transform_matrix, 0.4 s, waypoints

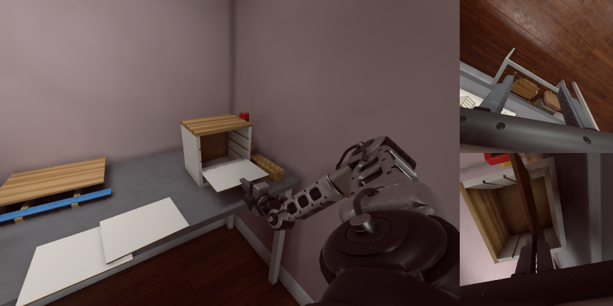R 437 -587 828, 91 -41 1, 1 0 -100, 4. L 555 533 957, 16 -1 -99, -1 100 -1, 70. Base. Head -52 25. Camera 97 -73 1241, 56 -71 -43, -79 -62 0
right matrix: -0.409 0.006 0.912 0.437 -0.912 -0.003 -0.409 -0.587 0.000 -1.000 0.006 0.828; gripper: 0.004
left matrix: -0.986 -0.009 0.165 0.555 -0.010 1.000 -0.007 0.533 -0.164 -0.008 -0.986 0.957; gripper: 0.070
base: 0.000 0.000 0.000
head: -0.905 0.443

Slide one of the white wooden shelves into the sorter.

right matrix: -0.406 0.014 0.914 0.529 -0.914 -0.006 -0.406 -0.624 0.000 -1.000 0.015 0.829; gripper: 0.000
left matrix: -0.986 -0.009 0.165 0.555 -0.010 1.000 -0.007 0.534 -0.164 -0.008 -0.986 0.957
